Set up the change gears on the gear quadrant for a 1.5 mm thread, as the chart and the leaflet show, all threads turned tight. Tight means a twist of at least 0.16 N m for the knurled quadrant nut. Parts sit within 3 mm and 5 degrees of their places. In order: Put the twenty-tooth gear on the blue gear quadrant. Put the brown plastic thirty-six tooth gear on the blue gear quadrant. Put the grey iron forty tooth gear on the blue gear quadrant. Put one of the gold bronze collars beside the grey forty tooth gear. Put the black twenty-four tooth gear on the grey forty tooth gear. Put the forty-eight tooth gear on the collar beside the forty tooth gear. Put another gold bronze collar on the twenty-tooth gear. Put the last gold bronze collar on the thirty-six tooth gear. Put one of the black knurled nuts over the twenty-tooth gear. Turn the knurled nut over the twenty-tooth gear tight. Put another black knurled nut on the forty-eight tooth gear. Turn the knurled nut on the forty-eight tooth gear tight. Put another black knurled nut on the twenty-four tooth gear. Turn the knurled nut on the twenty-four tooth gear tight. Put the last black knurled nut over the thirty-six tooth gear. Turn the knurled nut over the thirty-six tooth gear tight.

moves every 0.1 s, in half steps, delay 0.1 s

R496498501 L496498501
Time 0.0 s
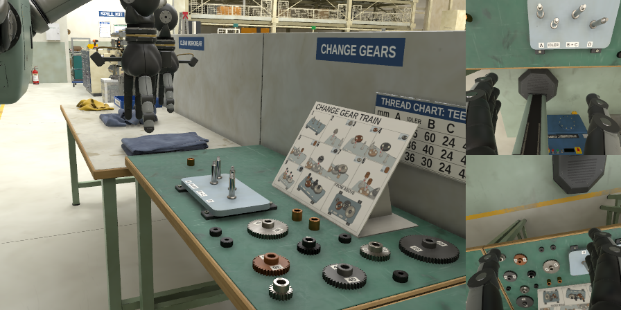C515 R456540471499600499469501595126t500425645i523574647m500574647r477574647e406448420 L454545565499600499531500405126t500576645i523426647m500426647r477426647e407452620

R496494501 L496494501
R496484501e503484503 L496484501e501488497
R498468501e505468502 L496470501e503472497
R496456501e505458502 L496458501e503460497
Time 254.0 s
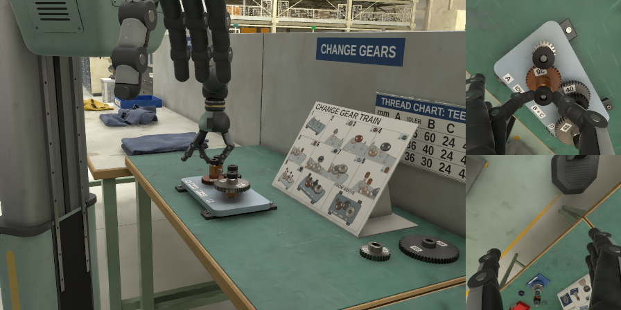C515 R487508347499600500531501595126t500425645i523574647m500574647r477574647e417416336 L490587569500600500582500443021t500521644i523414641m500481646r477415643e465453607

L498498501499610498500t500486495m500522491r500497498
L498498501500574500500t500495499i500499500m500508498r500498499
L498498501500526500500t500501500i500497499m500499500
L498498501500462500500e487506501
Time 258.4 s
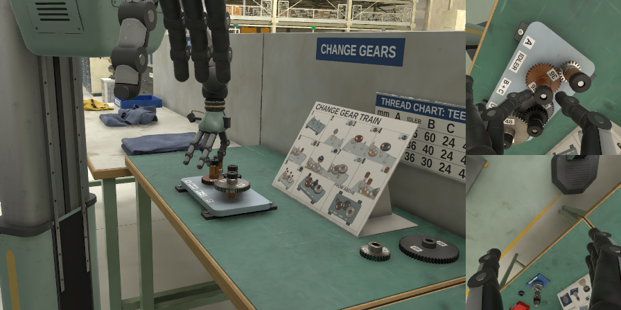C515 R487508347499600500531501595126t500425645i523574647m500574647r477574647e417416336 L490587569500600500551500586031t500526645i523399630m500477647r477403634e460456607

L498498501t500495500m500505500
L498500501500498500500t500497499m500505498
Lt500489496i500501501m500519493r500499499
L497498499500508500500t500481492i500504503m500530486r500503502
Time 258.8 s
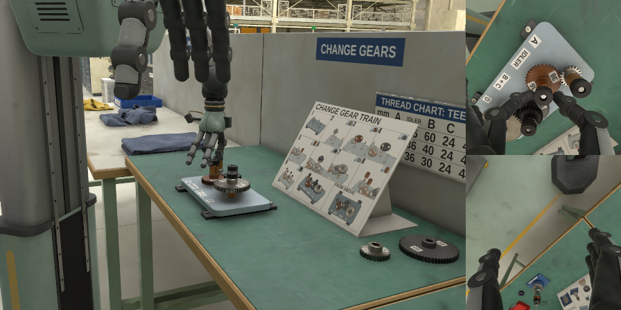C515 R487508347499600500531501595126t500425645i523574647m500574647r477574647e417416336 L490587569500600500546500589025t500522645i523398629m500480646r477400632e460456607

L498498501500550500500t500480491i500506505m500531485r500506505e506500500
L498498501500594500500t500480492i500506505m500530486r500506505
L498498501500612500500i500506505m500528487r500504503e511494500
L498498501500618500500t500482493i500507505r500504502
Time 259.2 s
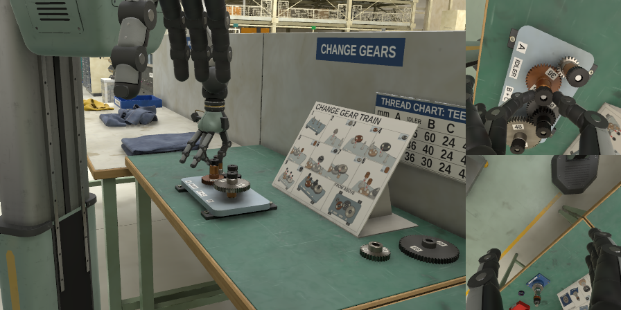C515 R487508347499600500531501595126t500425645i523574647m500574647r477574647e417416336 L490587569500600500587500549022t500521644i523404634m500481646r477408638e462455607

L498498501499618498500i500507504m500527487r500503502e508494499
L498498501499618498500i500507504m500527488r500503502
L498498501500618500500t500483494i500507504r500505503e511492500
L498498501500618500500m500526488r500504502
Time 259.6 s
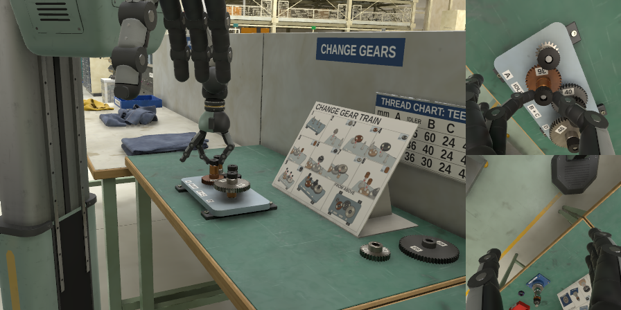C515 R487508347499600500531501595126t500425645i523574647m500574647r477574647e417416336 L490587569500600500593500463022t500521644i523413639m500481646r477412641e465453607

L498498501500618500500e506496500
L498498501500610500500t500487495i500502502m500520492
L498498501499574498500t500495499i500499500m500507498r500499500
L498498501499526498500t500501500i500498499m500499500
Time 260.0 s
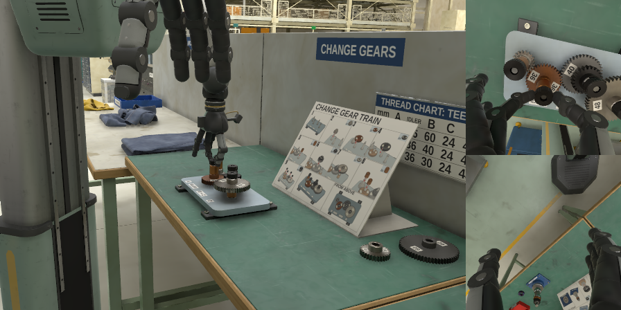C515 R487508347499600500531501595126t500425645i523574647m500574647r477574647e417416336 L490587569500600500541500409024t500522645i523415641m500481646r477413641e467452607

L498498501500462500500
L496500501500410500500t500501500i500499499e492504501
L496500500500386500500m500500499
L497498499500384500500t500503500m500498500e487506501
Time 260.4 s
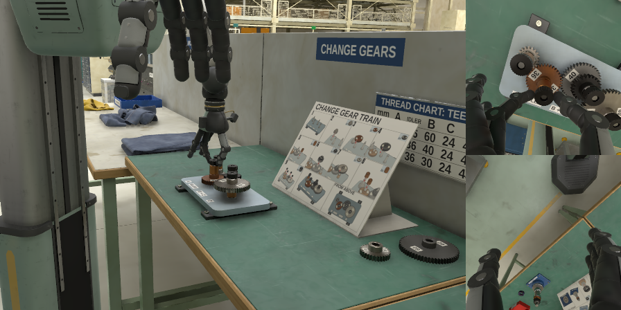C515 R487508347499600500531501595126t500425645i523574647m500574647r477574647e417415336 L490587569500600500588500452027t500524645i523414640m500479646r477414642e466453607

L497498499500382500500t500503499m500497500
L497498499500380500500m500497500e483510500
L497500499500382500500t500501500i500495497m500497500r500495497
L500500500502384499500i500491494r500494496e487510501
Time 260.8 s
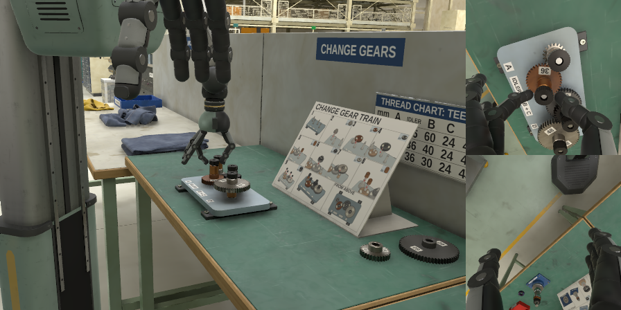C515 R487508347499600500531501595126t500425645i523574647m500574647r477574647e417416336 L490587569500600499596500529032t500526644i523413640m500476646r477413641e463454607

L498498501501384502500i500488492r500489491
L497498499500390500500i500488491m500501500r500487489e489508500
L498500501500426500500t500496500m500504500
L498500501500466500500
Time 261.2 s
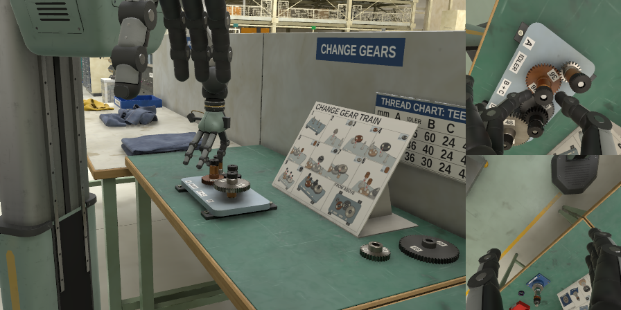C515 R487508347499600500531501595126t500425645i523574647m500574647r477574647e417416336 L490587569500600500551500586032t500526645i523400631m500476646r477404635e461456607

L498498501500490500500t500496500m500504500
L497498499500498500500t500496500m500504500
Lt500495499i500500501m500509498r500495496
Lt500483494i500502502m500526489r500498498
